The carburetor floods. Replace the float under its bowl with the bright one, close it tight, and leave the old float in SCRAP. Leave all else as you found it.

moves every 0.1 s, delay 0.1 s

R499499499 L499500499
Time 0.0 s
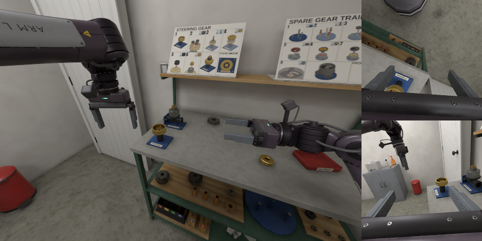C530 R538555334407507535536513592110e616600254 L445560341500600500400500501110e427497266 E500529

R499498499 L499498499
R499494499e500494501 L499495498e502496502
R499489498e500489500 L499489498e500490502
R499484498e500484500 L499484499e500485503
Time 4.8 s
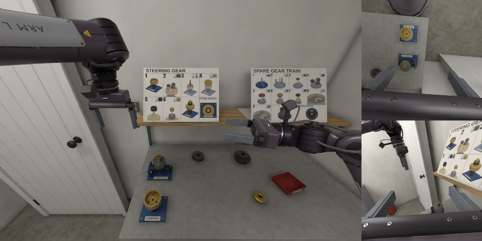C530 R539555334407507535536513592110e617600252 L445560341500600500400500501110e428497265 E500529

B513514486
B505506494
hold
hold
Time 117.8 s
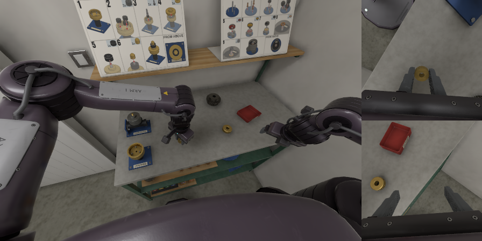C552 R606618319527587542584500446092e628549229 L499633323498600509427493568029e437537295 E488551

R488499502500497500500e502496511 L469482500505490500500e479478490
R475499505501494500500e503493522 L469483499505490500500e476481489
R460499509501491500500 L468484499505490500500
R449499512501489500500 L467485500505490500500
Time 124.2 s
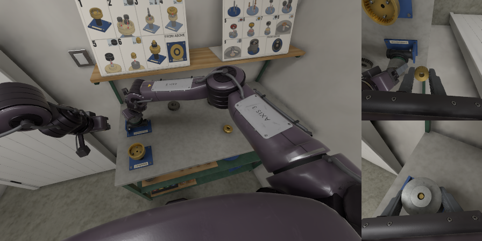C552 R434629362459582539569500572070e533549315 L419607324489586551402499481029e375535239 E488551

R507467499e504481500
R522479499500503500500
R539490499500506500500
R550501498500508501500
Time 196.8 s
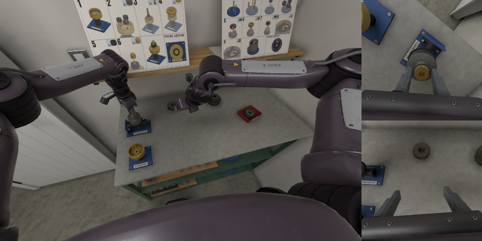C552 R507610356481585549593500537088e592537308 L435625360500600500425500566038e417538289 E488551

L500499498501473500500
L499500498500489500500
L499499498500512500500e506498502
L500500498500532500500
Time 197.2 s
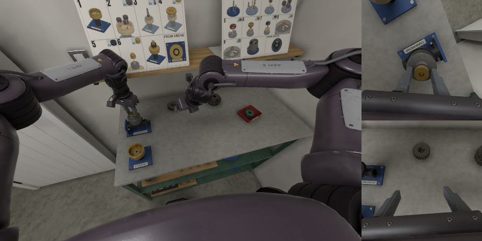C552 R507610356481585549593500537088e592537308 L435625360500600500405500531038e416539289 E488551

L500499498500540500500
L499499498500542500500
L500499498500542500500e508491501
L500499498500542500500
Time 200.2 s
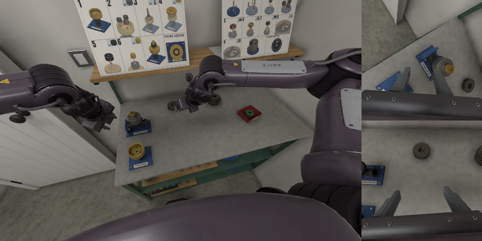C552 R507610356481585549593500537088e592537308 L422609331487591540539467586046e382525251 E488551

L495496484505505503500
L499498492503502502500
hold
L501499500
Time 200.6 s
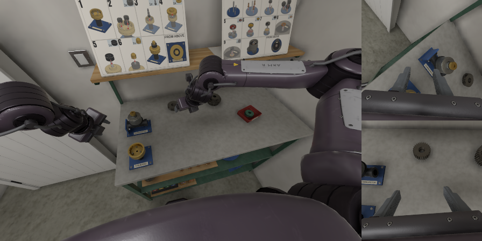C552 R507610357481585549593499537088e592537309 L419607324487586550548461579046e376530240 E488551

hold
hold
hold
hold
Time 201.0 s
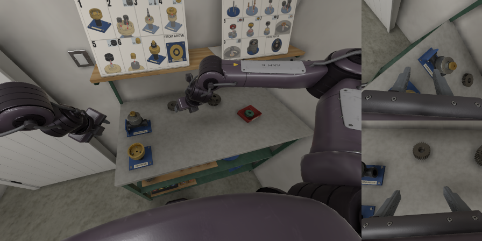C552 R507610356481585549593500537088e592537308 L419607324487586550548461579046e376530240 E488551

hold
hold
hold
hold
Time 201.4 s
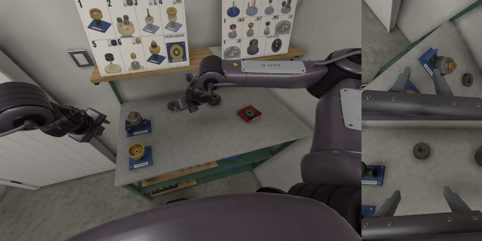C552 R507610357481585549593500537088e592537308 L419607324487586550548461579046e376530240 E488551

L501499499
hold
hold
hold
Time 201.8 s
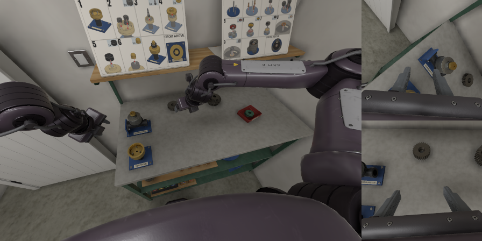C552 R507610357481585549593500537088e592537308 L419607324487586550548461579046e376530240 E488551

done
